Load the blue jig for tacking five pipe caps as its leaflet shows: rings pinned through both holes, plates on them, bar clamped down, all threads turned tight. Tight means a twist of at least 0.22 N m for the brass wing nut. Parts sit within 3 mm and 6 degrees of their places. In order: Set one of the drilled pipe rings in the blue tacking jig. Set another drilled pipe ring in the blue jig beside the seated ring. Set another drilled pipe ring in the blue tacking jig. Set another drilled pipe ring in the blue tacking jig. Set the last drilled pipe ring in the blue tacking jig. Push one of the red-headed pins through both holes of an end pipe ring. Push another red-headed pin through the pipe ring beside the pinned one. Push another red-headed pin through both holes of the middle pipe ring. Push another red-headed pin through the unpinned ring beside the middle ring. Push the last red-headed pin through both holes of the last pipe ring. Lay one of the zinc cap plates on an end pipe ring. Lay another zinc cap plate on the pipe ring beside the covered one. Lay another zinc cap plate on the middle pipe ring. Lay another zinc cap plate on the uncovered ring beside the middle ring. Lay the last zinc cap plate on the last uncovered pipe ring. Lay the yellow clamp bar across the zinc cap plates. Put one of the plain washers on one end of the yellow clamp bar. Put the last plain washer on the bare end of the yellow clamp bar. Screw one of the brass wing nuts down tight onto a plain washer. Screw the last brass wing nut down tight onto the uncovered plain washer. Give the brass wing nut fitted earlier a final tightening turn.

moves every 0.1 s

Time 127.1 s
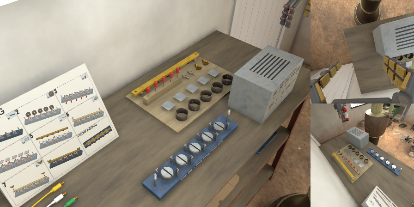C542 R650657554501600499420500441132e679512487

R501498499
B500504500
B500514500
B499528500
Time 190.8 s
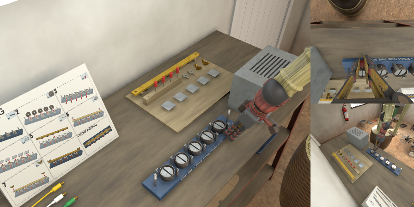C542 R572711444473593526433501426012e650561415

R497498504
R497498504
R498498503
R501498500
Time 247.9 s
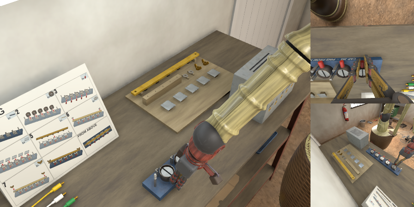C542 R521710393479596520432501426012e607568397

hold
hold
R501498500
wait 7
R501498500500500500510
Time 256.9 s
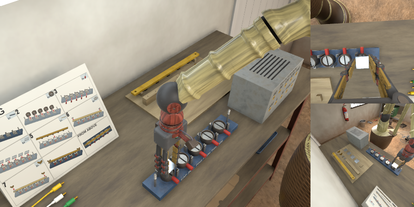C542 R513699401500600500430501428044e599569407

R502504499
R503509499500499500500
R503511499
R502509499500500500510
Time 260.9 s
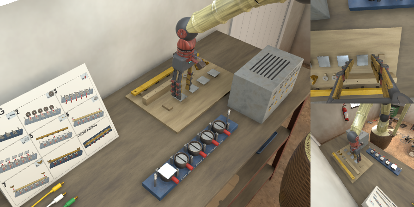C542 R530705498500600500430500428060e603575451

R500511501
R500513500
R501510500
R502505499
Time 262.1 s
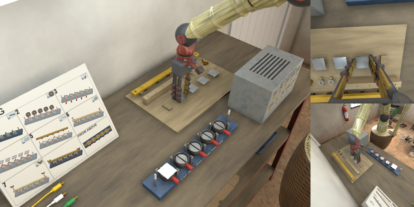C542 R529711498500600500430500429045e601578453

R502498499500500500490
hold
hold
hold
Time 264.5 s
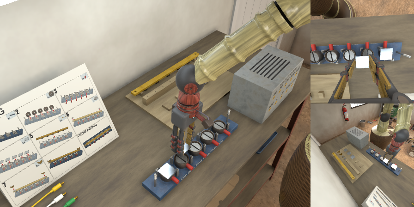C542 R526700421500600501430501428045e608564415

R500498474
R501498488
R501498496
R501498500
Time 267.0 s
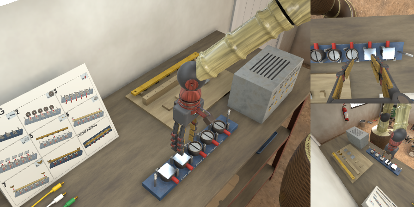C542 R528699426500600500431500428060e609563418

R511499552
R511499552
R512498551
R512498551
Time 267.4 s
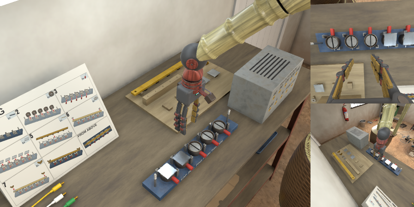C542 R532699448500600499430499428060e611563427

R511498552
R511498552
R510498552
R511499552
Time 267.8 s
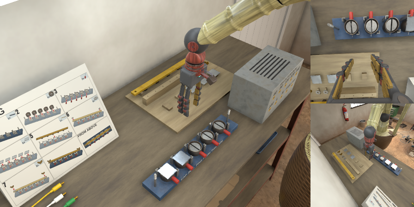C542 R536699471500600499430499428060e611565437

R511498552
R512498552
R511498552501500501500
R511499551
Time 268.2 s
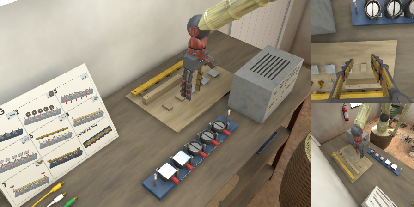C542 R540699494500600499430499428060e612568447

R511502548
R509506543
R506511528
R504513513
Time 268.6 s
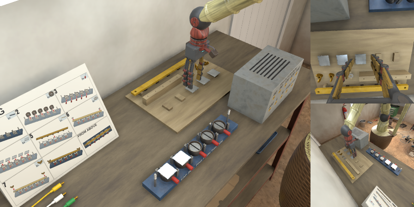C542 R543702511499600499430499428060e611573457

R502508503
hold
R501498499
hold
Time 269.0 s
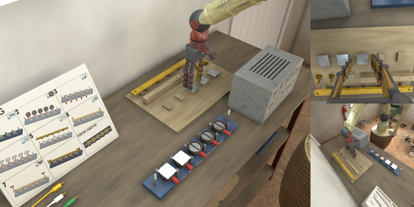C542 R543704512500600499430499428060e610574458

R502500500500500500495
R502505499
R503510498501500499500
R503512498
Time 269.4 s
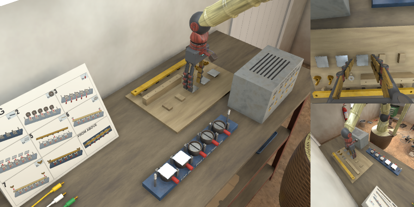C542 R543707512500600500430500428060e609575458

R501510499
R501506500
hold
hold
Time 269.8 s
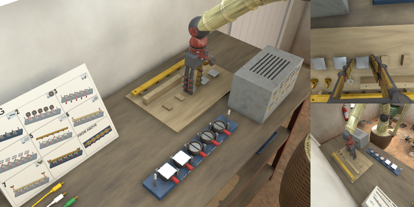C542 R543711512501600500430501428055e608577459

R502498499500500500483
hold
hold
R501498500
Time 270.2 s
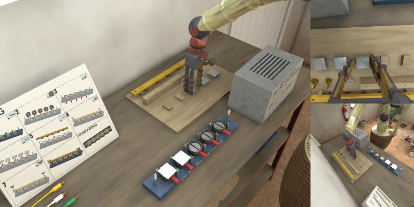C542 R543711512501600500430501428050e608577459

hold
hold
hold
hold
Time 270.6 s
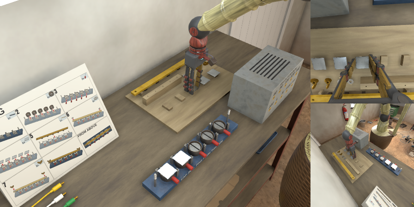C542 R543711512501600500430501428045e608577459

R502498500500500501490
hold
hold
R501498499
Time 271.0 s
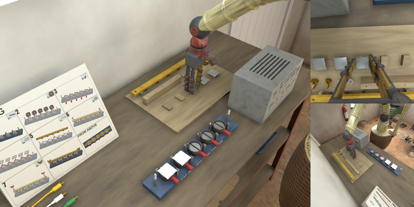C542 R543711512500600500430500428045e608576459

hold
hold
hold
R501489500
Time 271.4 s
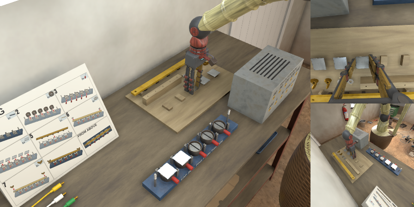C542 R543711512500600500430500428045e608576459

R501480498
R501472488
R500472476
R498479464
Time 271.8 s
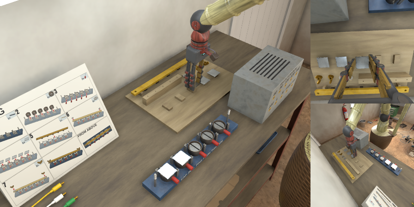C542 R543703509500600501430500428045e612571454

R497490454
R497497449
R498499449
R499499449
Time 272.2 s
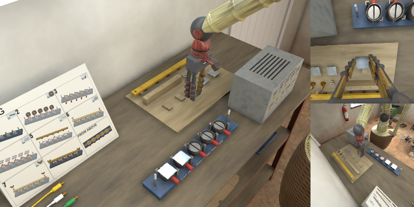C542 R542699486500600501430501428045e614565443

R498499449
R497499449
R498499449
R498499449
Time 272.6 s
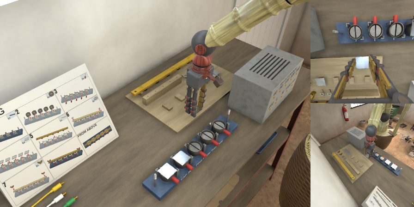C542 R541700464500600501430501428045e615562433

R497498449
R498499449
R498499449
R498499451
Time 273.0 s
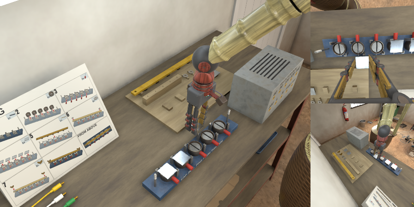C542 R539700442500600501430501428045e616560423

R498498455
R499499466
R500499478
R500499490
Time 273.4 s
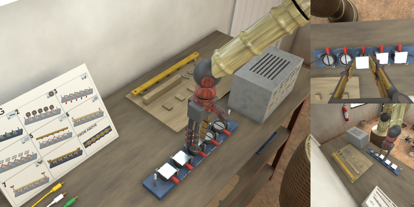C542 R538700427500600501430501428045e616560417

hold
R501498500499500500500
hold
hold
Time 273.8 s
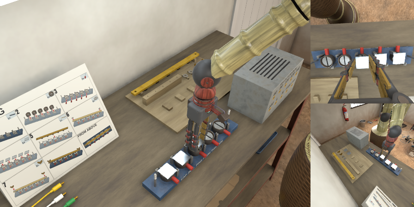C542 R538700426500600500430500428045e616560417

R501503499
R501508499
R501510500
R501507500500500500510
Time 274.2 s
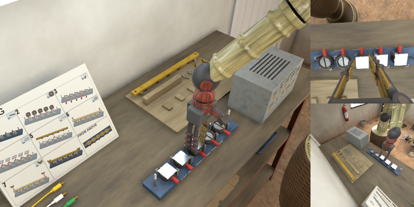C542 R538703426500600500430500428045e614561417

R502503500500500500508
hold
hold
hold
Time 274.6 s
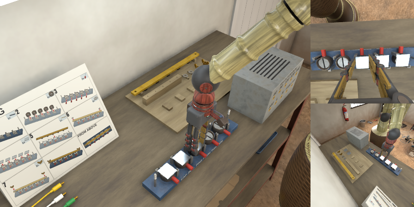C542 R538704426501600500430500428045e614562418

hold
hold
hold
hold
hold
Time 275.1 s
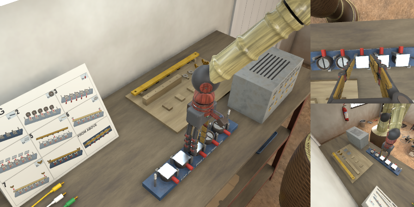C542 R538704426501600500430500428053e614562418

R502491501
R502485505500500500507
R505484518
R508488532
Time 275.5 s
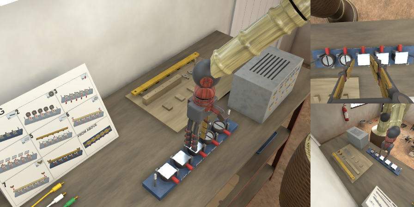C542 R539700430501600500430501428053e616560419

R510493544
R511497550
R512499552
R513499552
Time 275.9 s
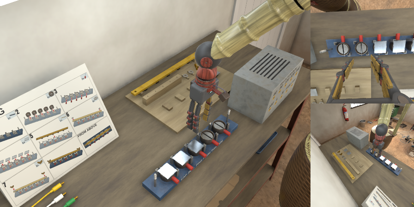C542 R543699450500600499430500428060e618560427

R513499552
R512498552
R512498553
R512499553
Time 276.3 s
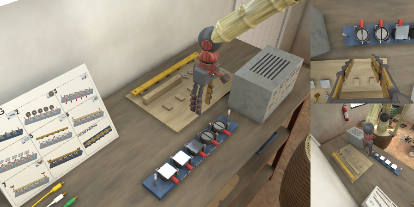C542 R547699473501600499430500428060e619562436

R512498553502500501500
R512498552
R512498552
R512499553
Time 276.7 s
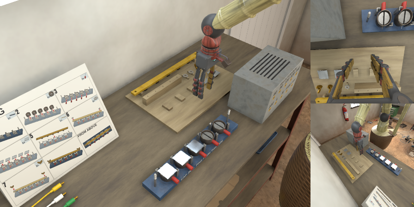C542 R552699495500600499430499428060e619564447

R512499553
R512499552
R511503548
R510508542
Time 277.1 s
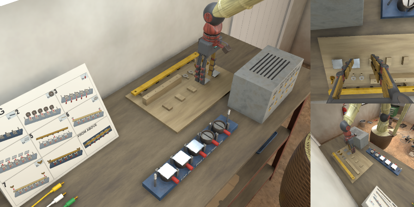C542 R555699515500600499430499428060e618569458

R507514527
R503514512
R501509502
R501501500
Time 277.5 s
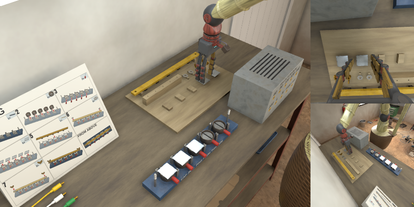C542 R557705525500600500430500428060e617574464

hold
hold
R501504500500500500495
R501510501500501500500
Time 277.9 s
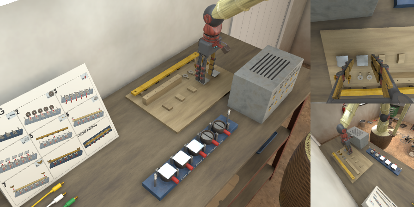C542 R557706526500600500430500428060e616574464

R501512501
R502509500
R502503499500500500500
hold
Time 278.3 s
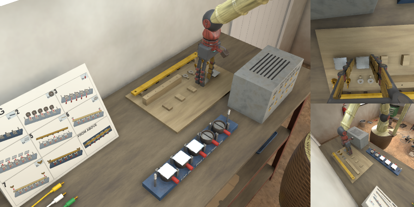C542 R557711526500600500430500429055e615576465

R501498500
R501499500500500500483
hold
hold
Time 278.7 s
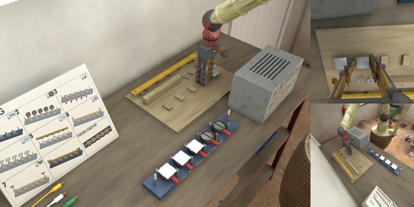C542 R557711526500600500430500429048e615577465

Re496499504
hold
hold
R501498500500500500490
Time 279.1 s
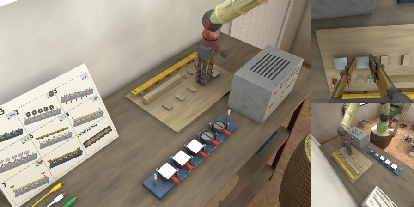C542 R557711526500600500430500429045e615576466

hold
hold
hold
hold
hold
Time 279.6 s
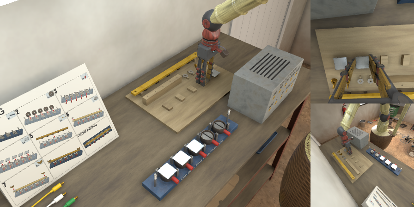C542 R557711526501600500430500429045e614576466

R502489499
R501479497
R500472488
R500472476
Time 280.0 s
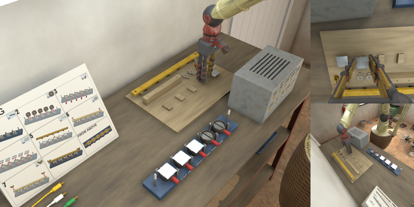C542 R557704524500600500430500429045e617572462

R498480463
R497490453
R497498449
R497498449
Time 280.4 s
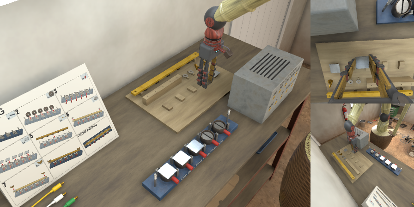C542 R556699505501600501430501429045e619565451

R497499449
R497499449499499501500
R497499448
R497499448
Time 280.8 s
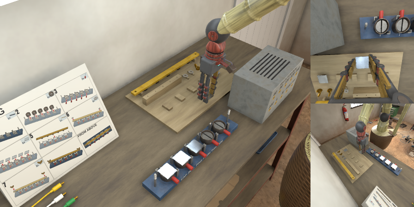C542 R554699483500600501430501428045e622561440

R497499448
R497499448
R496499449
R497499449
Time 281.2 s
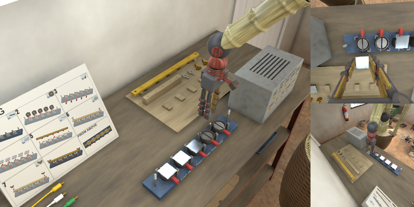C542 R552700461500600501430501428045e623558430

R497499450
R497499454
R498499465
R499498478
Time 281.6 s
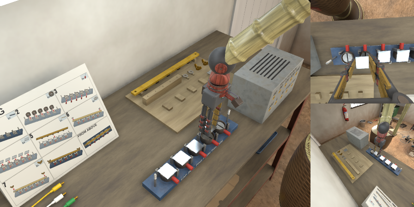C542 R551700442500600501430501428045e624557422

R500498490
hold
hold
R501504499499499500500
